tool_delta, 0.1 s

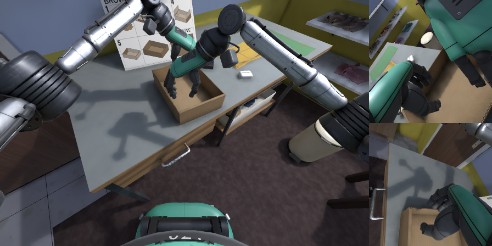R -6 307 323, -1 100 0, -100 -1 -1, 40, tips 15 20 124, 21 75 126, 4 74 125, -12 75 122, -28 77 109. L 2 306 458, 0 100 1, -100 0 1, 39, tips 15 -19 125, 21 -74 126, 3 -74 126, -13 -75 121, -27 -77 109. Base. Head 0 44. Camera 1218, 0 83 56, 100 0 0

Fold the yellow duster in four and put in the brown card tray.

R500500500500500500501t500500500i500499500m500500500r500500500l500500500 L500500500500500500501t500500500i500501500m500501500r500500500l500500500 B500498503
